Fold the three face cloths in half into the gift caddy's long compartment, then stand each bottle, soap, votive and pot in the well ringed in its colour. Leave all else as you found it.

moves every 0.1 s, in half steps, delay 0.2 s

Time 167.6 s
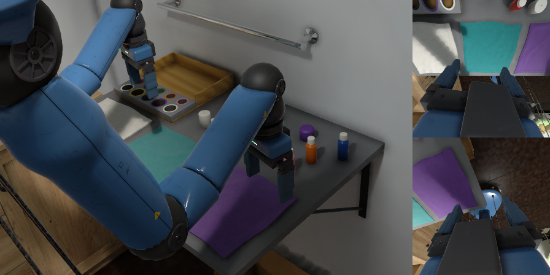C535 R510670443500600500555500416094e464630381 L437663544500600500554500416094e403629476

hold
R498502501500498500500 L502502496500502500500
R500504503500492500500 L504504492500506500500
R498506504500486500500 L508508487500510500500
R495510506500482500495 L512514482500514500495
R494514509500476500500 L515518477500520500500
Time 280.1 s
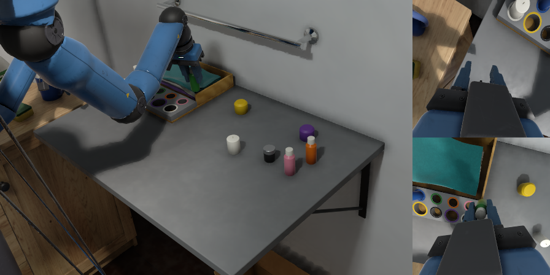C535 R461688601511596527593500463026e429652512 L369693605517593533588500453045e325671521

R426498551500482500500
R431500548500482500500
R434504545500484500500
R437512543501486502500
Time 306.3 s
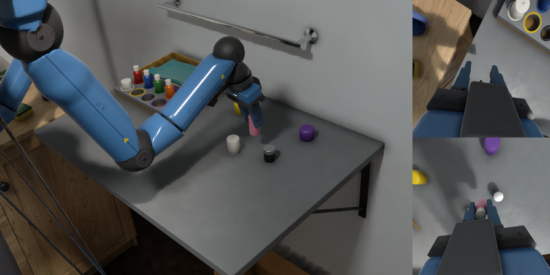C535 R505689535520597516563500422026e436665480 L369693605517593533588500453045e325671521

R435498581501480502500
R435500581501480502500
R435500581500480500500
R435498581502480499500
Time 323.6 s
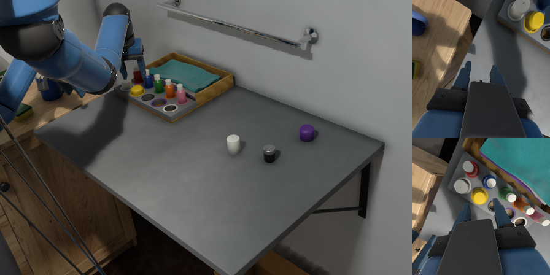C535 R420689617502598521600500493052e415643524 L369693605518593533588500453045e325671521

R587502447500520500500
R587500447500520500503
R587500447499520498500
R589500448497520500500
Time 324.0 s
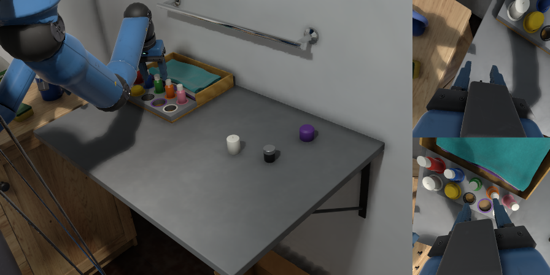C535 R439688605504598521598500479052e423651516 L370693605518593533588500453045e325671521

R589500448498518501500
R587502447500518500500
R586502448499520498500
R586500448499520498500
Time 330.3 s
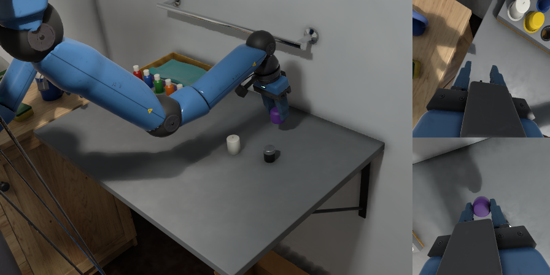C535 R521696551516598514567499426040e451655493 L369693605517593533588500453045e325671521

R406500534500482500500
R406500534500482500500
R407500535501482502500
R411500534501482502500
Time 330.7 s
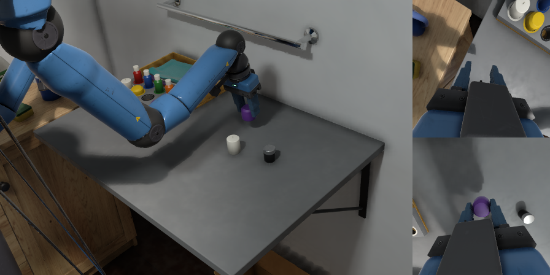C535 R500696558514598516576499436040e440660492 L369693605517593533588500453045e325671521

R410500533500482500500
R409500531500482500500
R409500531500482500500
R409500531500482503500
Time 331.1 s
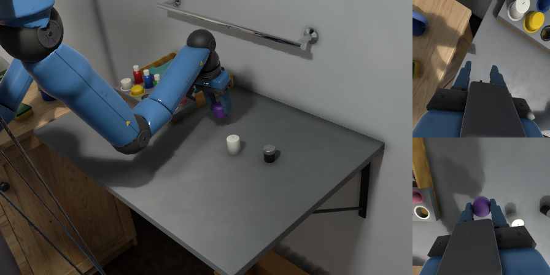C535 R480696566512598518585499447040e432663491 L370693605517593533588500453045e325671521

R413498533500482503500
R415498537500482500500
R417500543500482500500
R419500549501482502500
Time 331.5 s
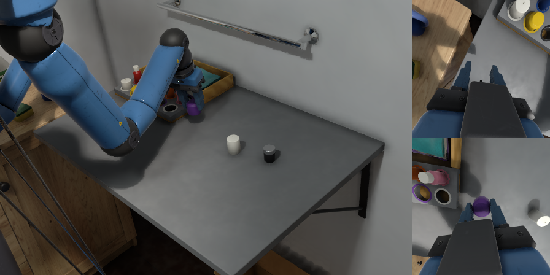C535 R461696573509598519591499459040e425664493 L369693605517593533588500453045e325671521

R424498555501482502500
R429500559500482500500
R441502565500484500500
R453504571501484502500
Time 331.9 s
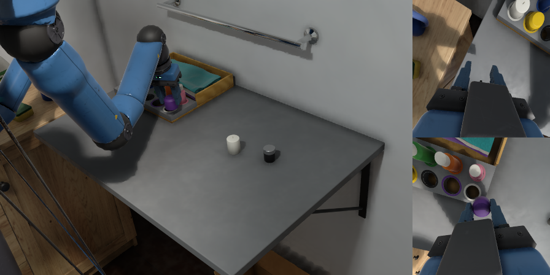C535 R444697585506598519596500472040e421661499 L369693605517593533588500453045e325671521

R465506565501486502500
R476510549502490499500
R485512531502494499500
R492512513501496502500
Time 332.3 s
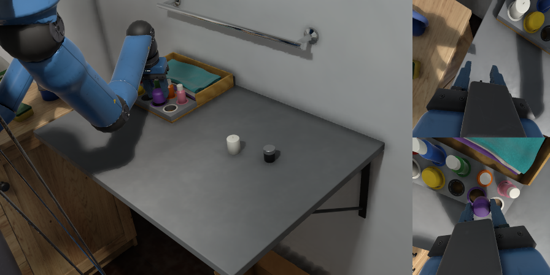C535 R435698599504598520598500482040e419655510 L369693605517593533588500453045e325671521

R498510504
R501508502
R502506499
hold
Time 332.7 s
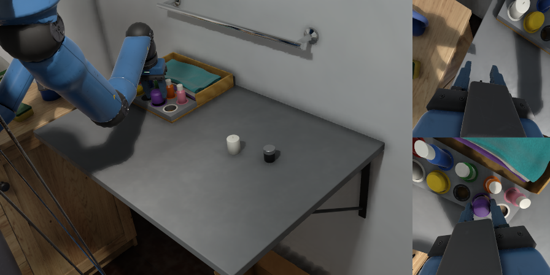C535 R434701601503598520599500483040e419655511 L369693605518593533588500453045e325671521

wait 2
R500500500
hold
R500502500
R500504500
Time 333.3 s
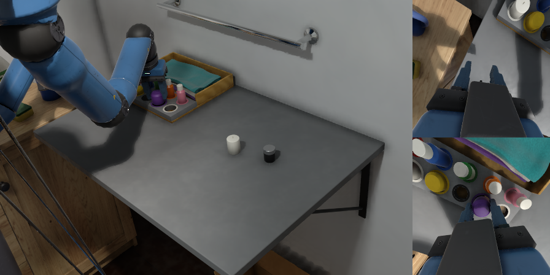C535 R434702601503598520599500483040e419655511 L369693605518593533588500453045e325671521

R500506500
R500506500
R499506498
R500504497
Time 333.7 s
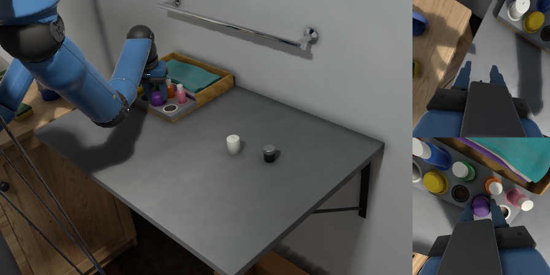C535 R434703601503598520599500483040e419655511 L369693605518593533588500453045e325671521

hold
R500500500
hold
hold
R500502500
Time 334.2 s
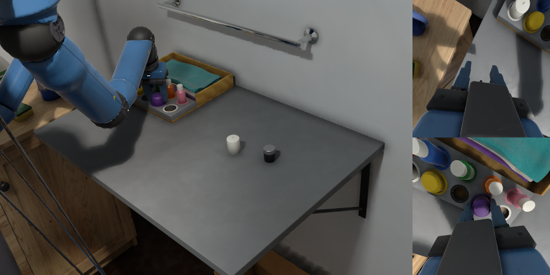C535 R434704601503598520599500483040e419655510 L369693605518593533588500453045e325671521

R500506500
R500508500
R500508500
R500506500
R500504500
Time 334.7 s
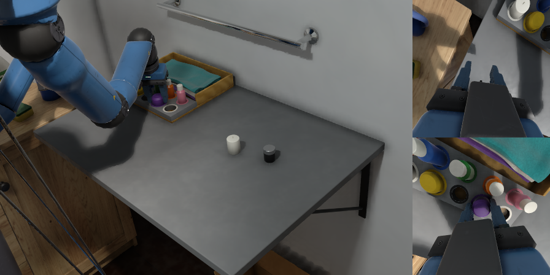C535 R434705601503598520599500483040e419655510 L369693605518593533588500453045e325671521

hold
R499500498
hold
hold
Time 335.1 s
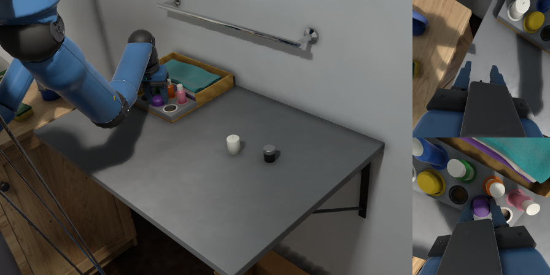C535 R434706601503598520599500483040e419655510 L369693605518593533588500453045e325671521

R500500500500500500514
R500500500500500500512
hold
hold
hold
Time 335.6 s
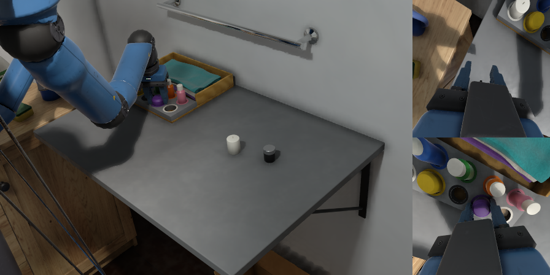C535 R434706601503598520599500483047e419655510 L369693605518593533588500453045e325671521

hold
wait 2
R499486498
R498472497
R498458497
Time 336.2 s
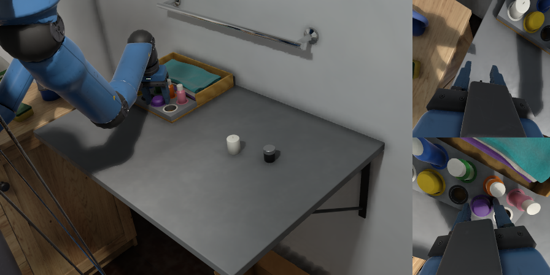C535 R434705601503598520599500483052e419655510 L369693605518593533588500453045e325671521

R498450497
R499446496
R505450489
R527460468500508500500
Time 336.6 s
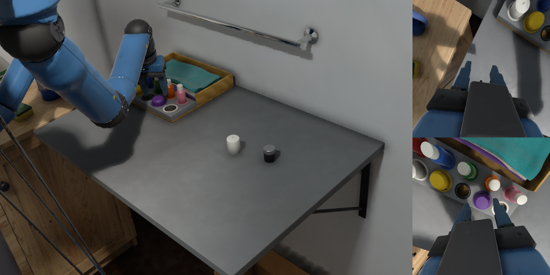C535 R434695600503598521599500483052e419655511 L369693605518593533588500453045e325671521

R549474448502516499500
R561488434502520499500
R564496429500520500500
R564500429499520498500
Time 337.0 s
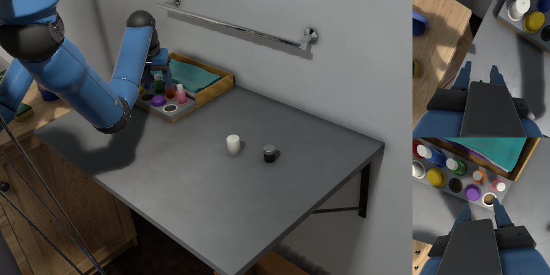C535 R443688590506598521596500474052e422659504 L369693605518593533588500453045e325671521

R564500429500522497500
R564500429502522499500
R564500429502520499500
R564500429500520500500
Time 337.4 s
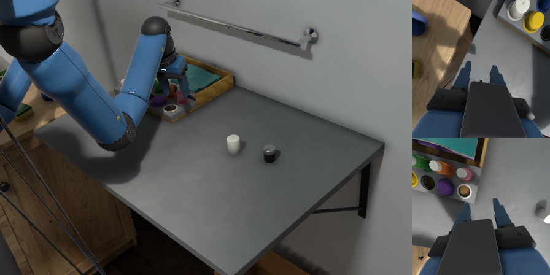C535 R457688574510597521591500459052e424664494 L369693605518593533588500453045e325671521

R564502429500520500500
R564504431500520497500
R562506433500520497500
R560518432500522500500
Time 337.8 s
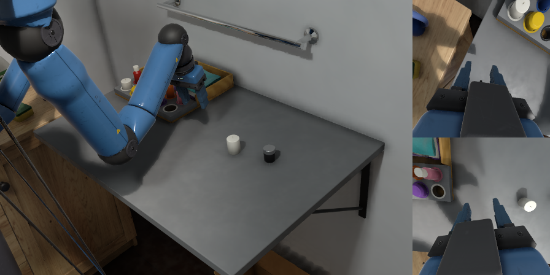C535 R471689558513597520584500445052e426666485 L370693605518593533588500453045e325671521

R558532433500520500500
R553532440500518497500
R549524448500516497500
R540516456502512499500
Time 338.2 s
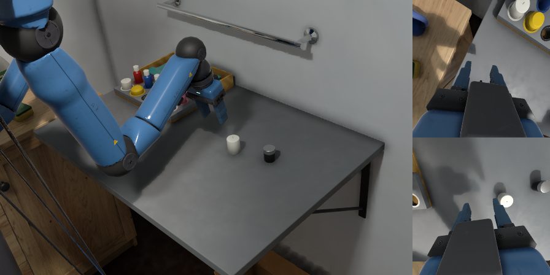C535 R484694544517597519574500433052e426668477 L369693605518593533588500453045e325671521

R531514465500510500500
R523510474499508498500
R516506481499506498500
R507502490
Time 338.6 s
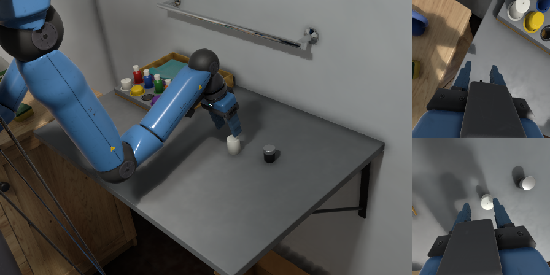C535 R492697536519597518569500427052e427669474 L369693605518593533588500453045e325671521

hold
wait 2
R502506499
R502516499
R502524499
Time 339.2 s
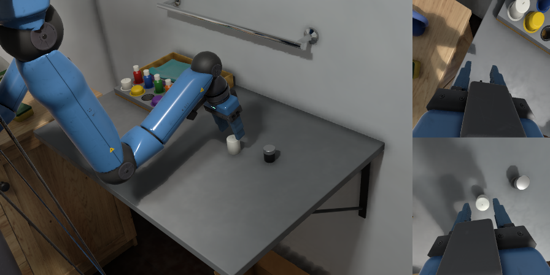C535 R493698535519597517568500427052e426669473 L369693605518593533588500453045e325671521

R500528500
R499528498
R499524498
R500518497
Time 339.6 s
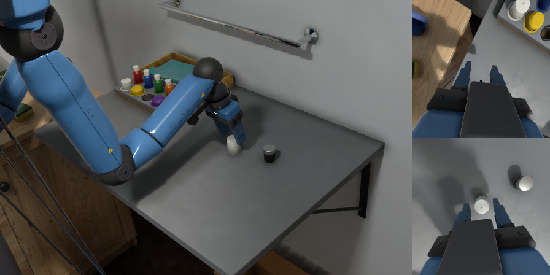C535 R493704534519597517568500427052e425669472 L369693605518593533588500453045e325671521

R502512499
R500506500
hold
hold
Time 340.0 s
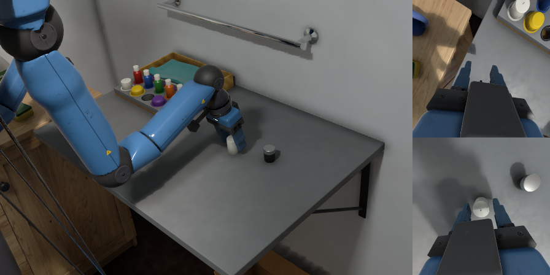C535 R493707534519597517568500427052e425670472 L369693605518593533588500453045e325671521

R500498500502500499486
hold
hold
hold
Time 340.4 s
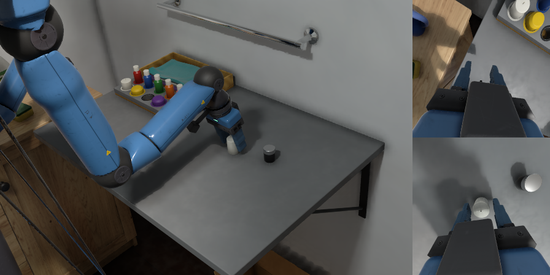C535 R493707534519597518568500427052e424670471 L369693605518593533588500453045e325671521

R500500500
hold
R500500500500500500491
hold
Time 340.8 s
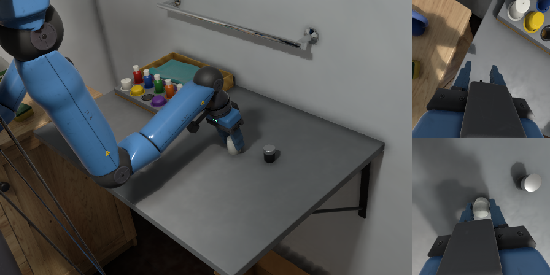C535 R493707534519596518568500427038e424670471 L369693605518593533588500453045e325671521

hold
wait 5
R500490500
R500478500
R498468501
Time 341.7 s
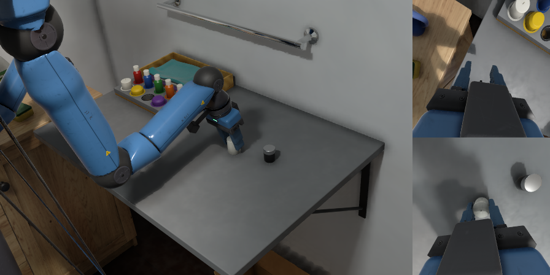C535 R493707534519597518568500427034e424670471 L369693605518593533588500453045e325671521

R494462505498498501500
R481456521498494501500
R465456540500488500500
R454470556500484500500
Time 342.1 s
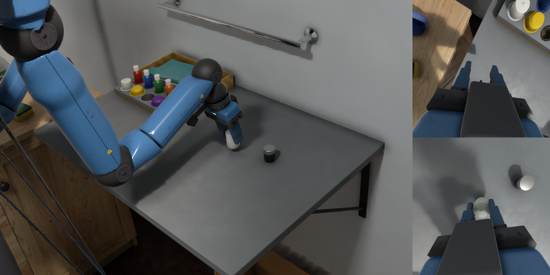C535 R492700535519597517569500427034e426669474 L369693605518593533588500453045e325671521

R447488563500480500500
R440498568501480502500
R437498573501480502500
R435498574500478500500
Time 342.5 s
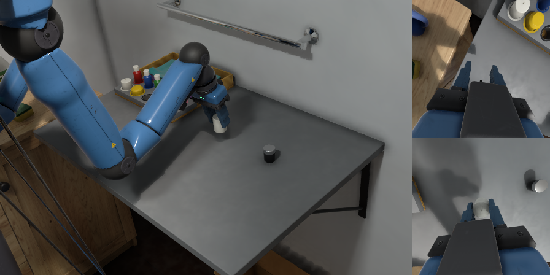C535 R481695548517597519578499437034e426668479 L369693605517593533588500453045e325671521

R435500574500478500500
R437500573501480502500
R440500571501480502500
R442500569501480502500
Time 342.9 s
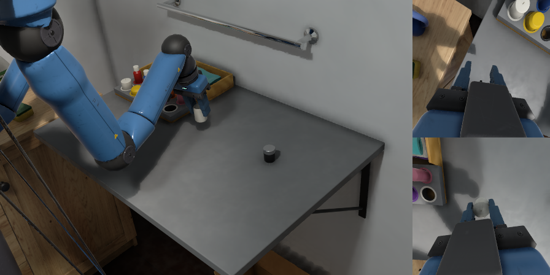C535 R467695564513597522587499450034e424666486 L369693605517593533588500453045e325671521

R442502569500480500500
R444502565502482499500
R449502559503482500500
R458506548501484502500
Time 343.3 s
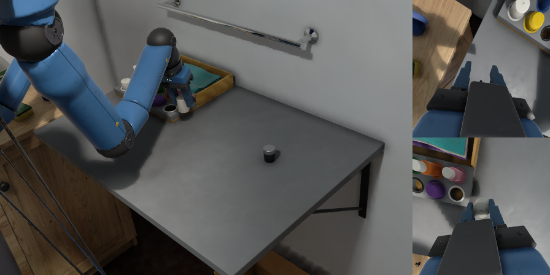C535 R454695580510597523593499464034e423663495 L369693605517593533588500453045e325671521

R467510539500488500500
R479514525500492500500
R491514511
R497512502501498502500
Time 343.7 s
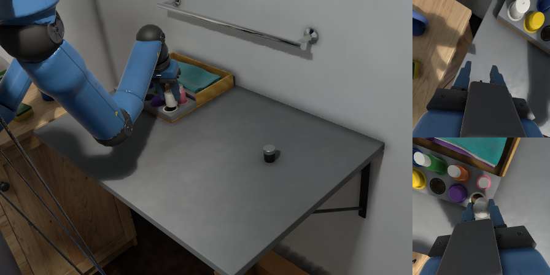C535 R445697590507597524596499474034e421661501 L369693605517593533588500453045e325671521

R498510501
R500506500
hold
hold
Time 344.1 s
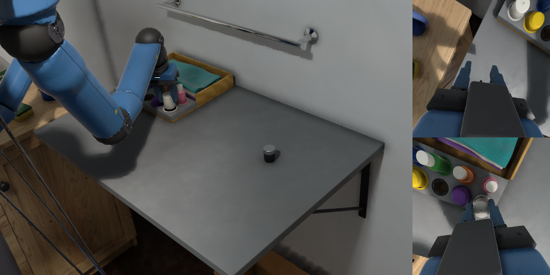C535 R445700591506597525597500475034e421661501 L369693605518593533588500453045e325671521

R499500498
R500502497
R500504497
R500504500
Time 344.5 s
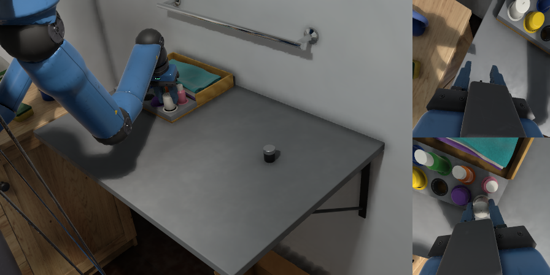C535 R445700590506597525597500475034e421661500 L369693605518593533588500453045e325671521

R500504500
R500506500
R500506500
R500504500
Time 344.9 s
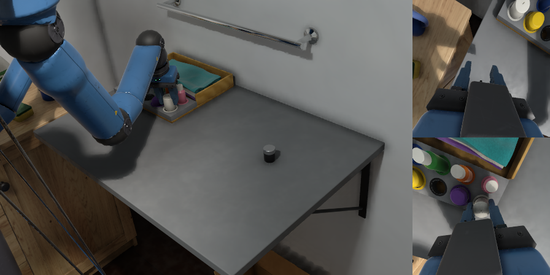C535 R445702590506597525597500475034e421661500 L369693605518593533588500453045e325671521

R499502498
hold
hold
hold
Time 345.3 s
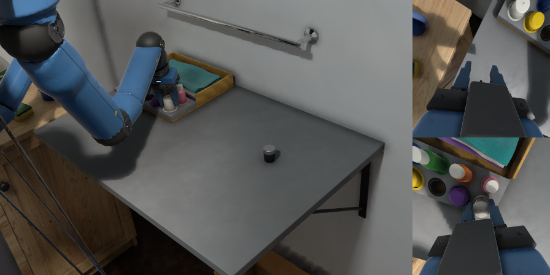C535 R445702590506597525597500475034e421661500 L369693605518593533588500453045e325671521

R500504500
R500510500
R500512500
R500510500
R500508500
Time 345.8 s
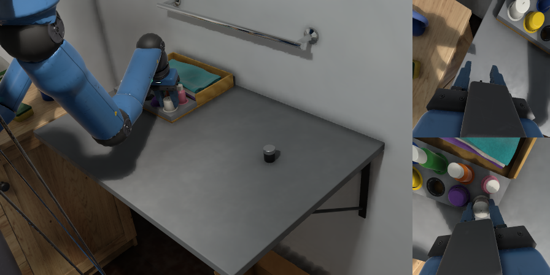C535 R445704590506597525597500475034e421661500 L369693605518593533588500453045e325671521

R500508500
hold
hold
hold
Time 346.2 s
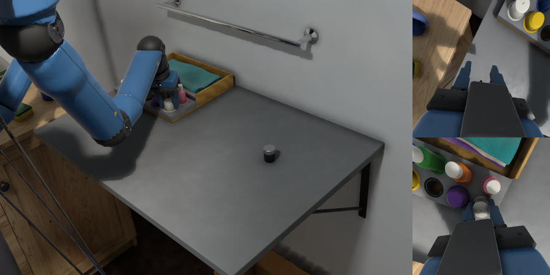C535 R445705590506597525597500475034e421661499 L369693604518593533588500453045e325671521

R499504498500500500514
R499504498500500500508
hold
hold
hold
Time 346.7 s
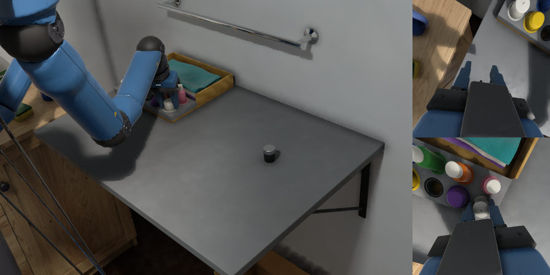C535 R445705590507596525597500475034e421661499 L369693605518593533588500453045e325671521

hold
hold
hold
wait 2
R499486498
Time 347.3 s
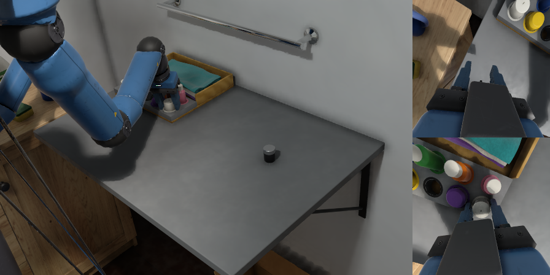C535 R444706590506597525597500475042e421661499 L369693605518593533588500453045e325671521

R498472497
R496460495
R498452494
R507448490500504500500
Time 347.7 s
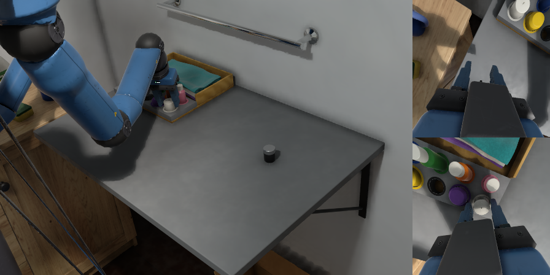C535 R444701590506597525597500475042e421661499 L369693605518593533588500453045e325671521

R519452479500508500500
R546464457500514500500
R569480435498520501500
R578492427498522501500
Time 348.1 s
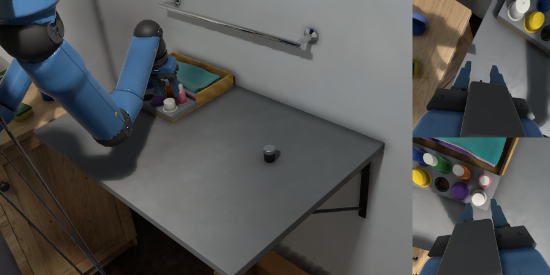C535 R449691584508596525595500469042e423662498 L369693605518593533588500453045e325671521

R577498429500524500503
R576502430499524498500
R574502429497524500500
R574500429498524501500
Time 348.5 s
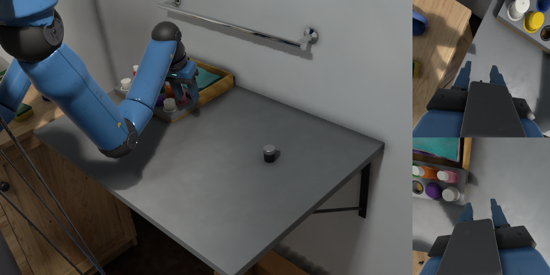C535 R466690568512597523588500453042e426665490 L370693604518593533588500453045e325671521

R574500429498522501500
R576500430499522498500
R576500430499524498500
R573506430499524498500
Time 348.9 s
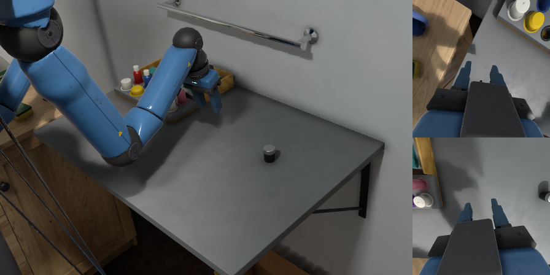C535 R483690553515597520579501438045e430666484 L369693605518593533588500453045e325671521

R571512431498524501503
R573520430498522501500
R572522433499522498500
R564522439499520498500
